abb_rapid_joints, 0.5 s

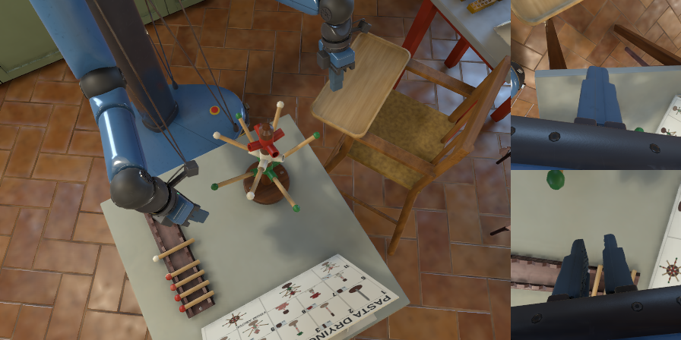R joints 36 15 96 23 -104 68, 505 -421 990, 30 24 -92, 95 -15 27, 20. L joints -14 25 80 6 -89 -111, 626 57 978, 25 -17 -95, 77 -56 30, 0. Torso joints 792. Base. Camera 764 -556 1859, -21 31 -93, 86 50 -3
T_ROB_R: MoveAbsJ [36.0,15.3,95.9,22.6,-103.5,67.7], vmax, fine, tool0;
T_ROB_R: g_MoveTo 19.8;
T_ROB_L: MoveAbsJ [-13.9,25.4,79.6,5.8,-88.6,-111.2], vmax, fine, tool0;
T_ROB_L: g_MoveTo 0.0;
Set_torso [792.3];
Set_base [0.0,0.0,0.0];

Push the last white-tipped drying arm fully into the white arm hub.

T_ROB_R: MoveAbsJ [44.7,19.6,75.8,20.4,-97.4,72.9], vmax, fine, tool0;
T_ROB_L: MoveAbsJ [-14.0,25.4,79.6,5.7,-88.5,-111.1], vmax, fine, tool0;
Set_base [0.0,0.1,0.0];
